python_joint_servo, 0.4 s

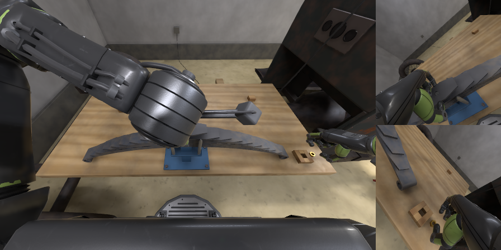R joints 111 117 -110 114 96 -59 -25, 310 -490 28, 0 0 -100, 94 34 0, 15, tips 17 26 107, 17 69 107, 6 43 75, -10 40 66, -21 39 60. L joints 119 15 -85 135 86 -98 119, 299 3 177, 2 1 -100, -100 0 -2, 24, tips 17 -21 107, 16 -74 107, 6 -45 62, -10 -43 56, -22 -42 51. Torso joints 306. Base. Head 0 52. Camera 95 -3 468, 62 0 -79, 0 -100 0
right.servo_j([1.943, 2.041, -1.921, 1.990, 1.675, -1.024, -0.442])
right.gripper.move(0.015)
right.move_thumb(0.017, 0.026, 0.107)
right.move_index(0.017, 0.069, 0.107)
right.move_middle(0.006, 0.043, 0.075)
right.move_ring(-0.010, 0.040, 0.066)
right.move_little(-0.021, 0.039, 0.060)
left.servo_j([2.079, 0.266, -1.489, 2.352, 1.495, -1.707, 2.073])
left.gripper.move(0.024)
left.move_thumb(0.017, -0.021, 0.107)
left.move_index(0.016, -0.074, 0.107)
left.move_middle(0.006, -0.045, 0.062)
left.move_ring(-0.010, -0.043, 0.056)
left.move_little(-0.022, -0.042, 0.051)
torso.move(0.306)
base.move(0.000, 0.000, 0.000)
head.move(-0.004, 0.908)

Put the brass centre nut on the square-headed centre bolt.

right.move_thumb(0.017, 0.025, 0.106)
right.move_index(0.017, 0.068, 0.107)
right.move_middle(0.006, 0.043, 0.074)
right.move_ring(-0.010, 0.040, 0.065)
left.servo_j([2.071, 0.264, -1.496, 2.358, 1.483, -1.703, 2.077])
left.gripper.move(0.008)
left.move_thumb(0.018, -0.039, 0.101)
left.move_index(0.019, -0.055, 0.099)
